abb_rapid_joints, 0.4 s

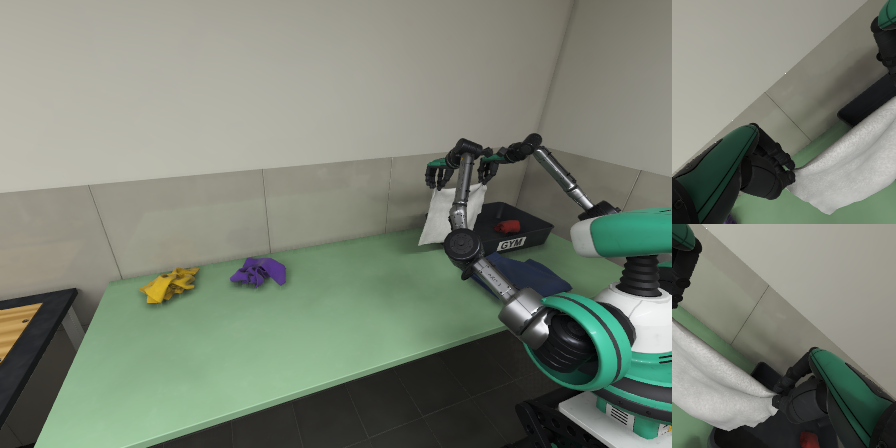R joints 120 16 -55 56 53 -88 27, 709 -105 379, 21 1 -98, 97 8 21, 0, tips 16 35 125, 22 49 125, 8 50 125, -13 47 122, -28 49 110. L joints 118 13 -49 56 47 -91 26, 709 106 381, 21 -1 -98, -98 6 -21, 0, tips 15 -35 124, 22 -50 125, 2 -48 126, -13 -46 121, -28 -49 110. Torso joints 144. Base. Camera -205 852 774, 84 -31 -45, -34 -94 1
T_ROB_R: MoveAbsJ [120.0,15.7,-54.7,56.3,52.6,-88.0,27.0], vmax, fine, tool0;
T_ROB_R: g_MoveTo 0.0;
T_ROB_R: Set_thumb [15.8,34.5,124.7];
T_ROB_R: Set_index [21.6,49.3,125.3];
T_ROB_R: Set_middle [7.9,49.5,125.3];
T_ROB_R: Set_ring [-12.6,47.2,121.8];
T_ROB_R: Set_little [-28.0,48.8,109.6];
T_ROB_L: MoveAbsJ [118.2,13.4,-49.2,55.6,46.8,-90.5,26.1], vmax, fine, tool0;
T_ROB_L: g_MoveTo 0.0;
T_ROB_L: Set_thumb [14.9,-35.1,124.5];
T_ROB_L: Set_index [21.9,-49.7,125.5];
T_ROB_L: Set_middle [2.4,-47.6,125.8];
T_ROB_L: Set_ring [-12.6,-46.5,121.2];
T_ROB_L: Set_little [-27.7,-49.0,109.6];
Set_torso [143.6];
Set_base [0.0,0.0,0.0];

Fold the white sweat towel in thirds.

T_ROB_R: MoveAbsJ [120.0,15.7,-54.6,56.2,52.6,-88.0,26.9], vmax, fine, tool0;
T_ROB_R: Set_thumb [20.3,72.9,105.7];
T_ROB_R: Set_index [18.8,28.4,114.3];
T_ROB_R: Set_middle [5.4,39.8,120.0];
T_ROB_R: Set_ring [-12.6,46.8,121.1];
T_ROB_L: MoveAbsJ [118.3,13.3,-49.3,55.3,46.7,-90.4,26.1], vmax, fine, tool0;
T_ROB_L: Set_thumb [19.4,-73.0,105.5];
T_ROB_L: Set_index [18.1,-27.7,114.1];
T_ROB_L: Set_middle [4.7,-36.2,118.9];
T_ROB_L: Set_ring [-12.6,-46.4,121.2];
Set_base [-30.0,100.5,-0.2];
